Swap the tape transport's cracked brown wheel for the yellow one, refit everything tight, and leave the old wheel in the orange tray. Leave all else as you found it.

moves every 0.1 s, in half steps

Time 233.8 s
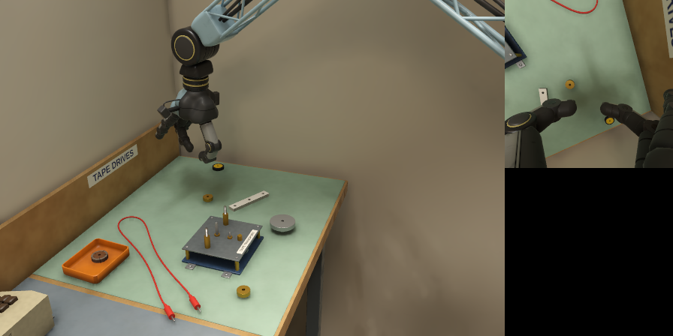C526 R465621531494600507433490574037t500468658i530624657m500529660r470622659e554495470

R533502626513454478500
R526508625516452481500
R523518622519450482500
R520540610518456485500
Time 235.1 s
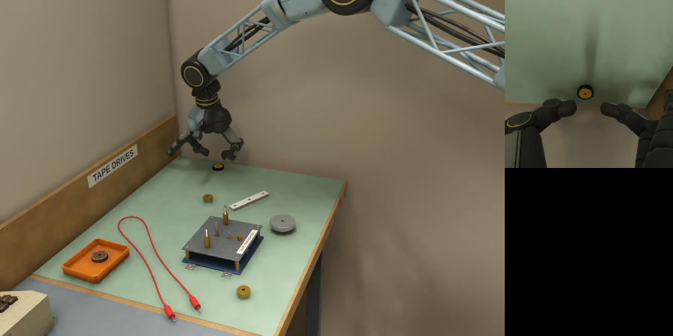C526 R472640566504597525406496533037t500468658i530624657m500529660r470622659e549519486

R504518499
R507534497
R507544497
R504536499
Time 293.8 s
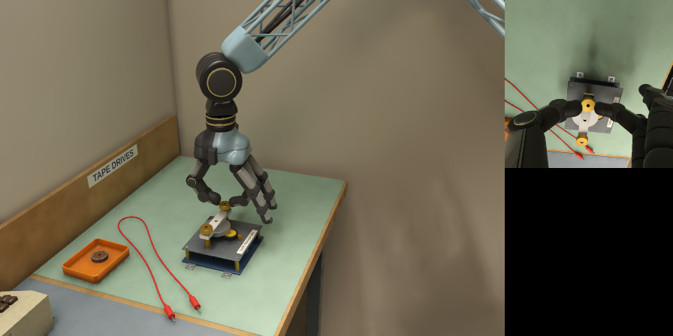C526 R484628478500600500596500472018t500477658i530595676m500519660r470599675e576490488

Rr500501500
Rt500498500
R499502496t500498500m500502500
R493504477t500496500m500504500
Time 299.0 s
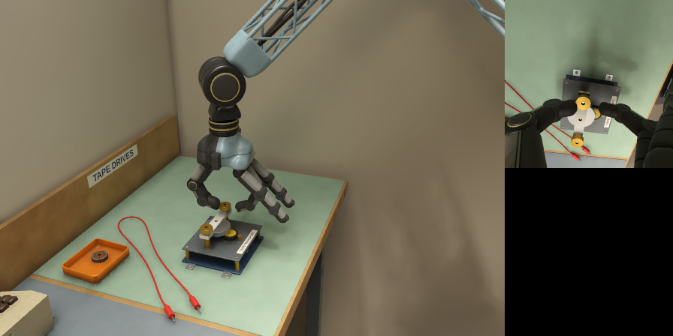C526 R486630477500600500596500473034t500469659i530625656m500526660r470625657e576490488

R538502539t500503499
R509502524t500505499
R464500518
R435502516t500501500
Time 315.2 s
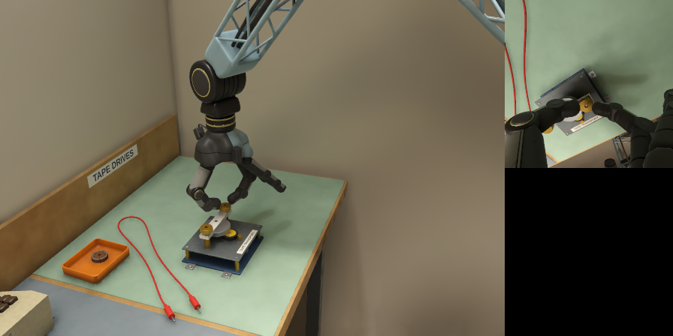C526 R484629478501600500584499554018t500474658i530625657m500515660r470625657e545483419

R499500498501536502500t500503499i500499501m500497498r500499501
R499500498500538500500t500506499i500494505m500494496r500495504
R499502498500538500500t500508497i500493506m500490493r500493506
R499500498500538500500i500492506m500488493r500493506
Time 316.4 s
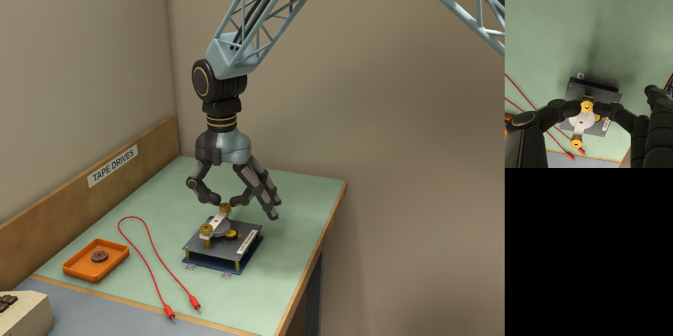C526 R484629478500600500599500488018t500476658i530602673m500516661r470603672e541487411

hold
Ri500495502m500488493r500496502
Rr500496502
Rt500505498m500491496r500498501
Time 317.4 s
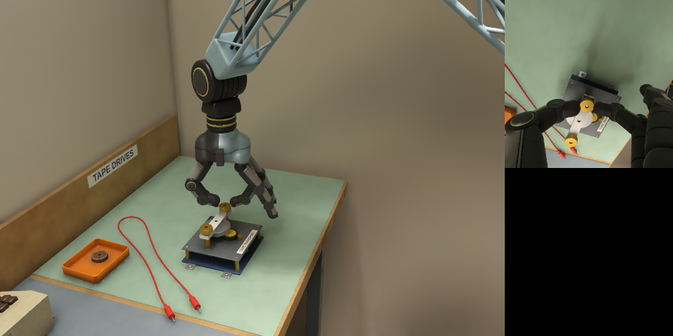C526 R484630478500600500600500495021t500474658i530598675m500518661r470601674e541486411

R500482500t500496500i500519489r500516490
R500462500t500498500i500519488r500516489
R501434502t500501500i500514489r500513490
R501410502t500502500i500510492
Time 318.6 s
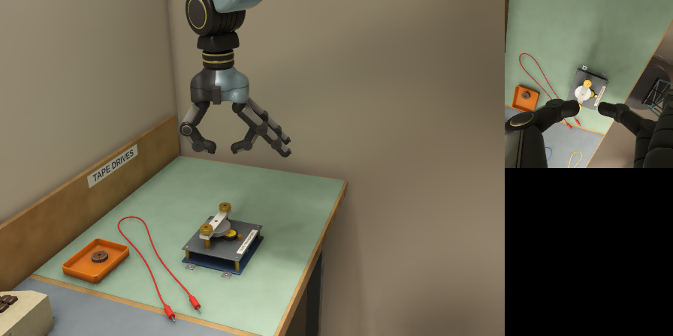C526 R484598478500600500600500495029t500473658i530624657m500525660r470624657e555473407

R500500500
hold
hold
hold
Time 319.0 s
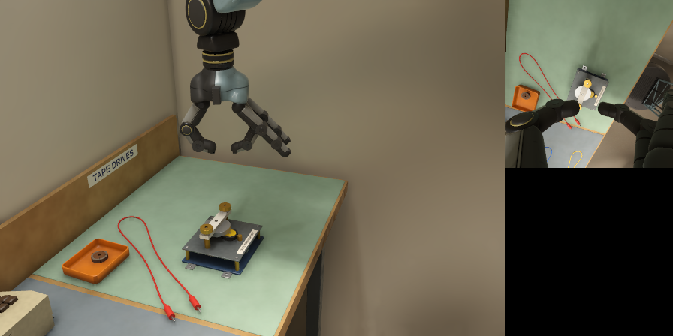C526 R484598478500600500600500495029t500473658i530625657m500525660r470624657e555473407

hold
hold
hold
hold
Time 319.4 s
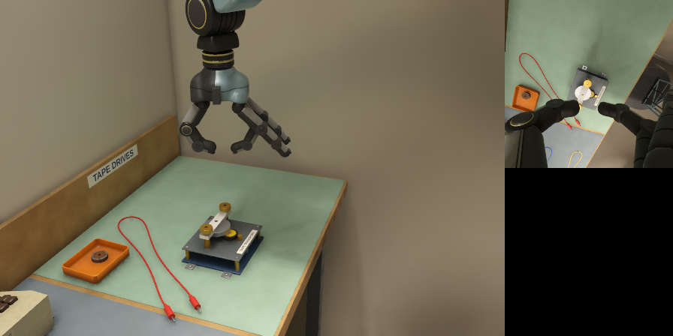C526 R484598478500600500600500495029t500473658i530625657m500525660r470624657e555473407

done
